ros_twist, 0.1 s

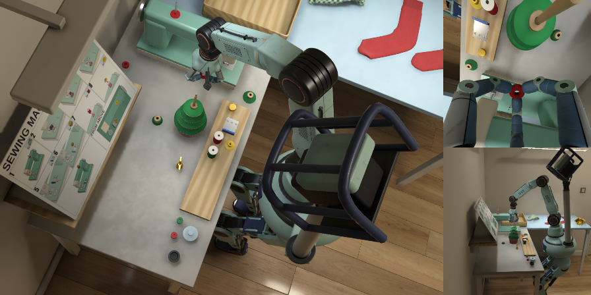R 358 -175 189, 1 -1 -100, 99 -16 2, 19, tips 0 -18 131, 15 8 131, -15 8 131. Base. Camera 233 579 1637, -1 -36 -93, -93 -35 14

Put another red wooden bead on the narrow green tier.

twist: {linear: {x: -0.013, y: 0.148, z: 0.181}, angular: {x: -0.01, y: 0.00, z: -0.61}}
gripper: {position: 0.004}
thumb: {thumb_x: 0.000, thumb_y: 0.000, thumb_z: 0.000}
index: {index_x: 0.000, index_y: 0.000, index_z: 0.000}
middle: {middle_x: 0.000, middle_y: 0.000, middle_z: 0.000}
cmd_vel: {linear: {x: 0.000, y: 0.000}, angular: {z: 0.00}}
